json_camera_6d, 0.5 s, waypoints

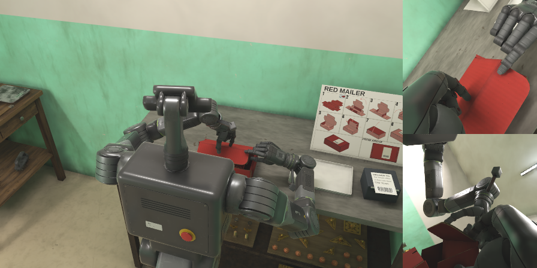R 197 85 1502, -86 -4 51, -43 -47 -77, 29, tips 16 16 125, 15 76 126, 7 44 73, -10 41 65, -21 39 58. L 95 53 1501, -5 85 52, -67 36 -65, 39, tips 15 -10 124, 15 -83 125, 6 -43 74, -10 -40 66, -22 -39 59. Base. Camera 1944, -3 -80 -60
{"right": {"position": [0.197, 0.085, 1.502], "rotation": [-0.269, 0.882, -0.387, -0.433, -0.470, -0.769], "gripper": 0.029, "thumb": [0.016, 0.016, 0.125], "index": [0.015, 0.076, 0.126], "middle": [0.007, 0.044, 0.073], "ring": [-0.010, 0.041, 0.065], "little": [-0.021, 0.039, 0.058]}, "left": {"position": [0.095, 0.053, 1.501], "rotation": [0.739, 0.387, -0.551, -0.671, 0.357, -0.649], "gripper": 0.039, "thumb": [0.015, -0.010, 0.124], "index": [0.015, -0.083, 0.125], "middle": [0.006, -0.043, 0.074], "ring": [-0.010, -0.040, 0.066], "little": [-0.022, -0.039, 0.059]}, "base": [0.000, 0.000, 0.000]}

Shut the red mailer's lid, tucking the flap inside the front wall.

{"right": {"position": [0.237, 0.030, 1.512], "rotation": [-0.385, 0.717, -0.581, -0.518, -0.689, -0.507], "gripper": 0.041, "thumb": [0.015, 0.008, 0.125], "index": [0.015, 0.085, 0.126], "middle": [0.007, 0.044, 0.074], "ring": [-0.010, 0.041, 0.067], "little": [-0.021, 0.039, 0.059]}, "left": {"position": [0.096, 0.056, 1.501], "rotation": [0.738, 0.388, -0.552, -0.672, 0.356, -0.649], "gripper": 0.038, "thumb": [0.015, -0.011, 0.124], "index": [0.015, -0.083, 0.125], "middle": [0.006, -0.043, 0.074], "ring": [-0.010, -0.040, 0.066], "little": [-0.022, -0.040, 0.059]}, "base": [0.000, 0.000, 0.000]}
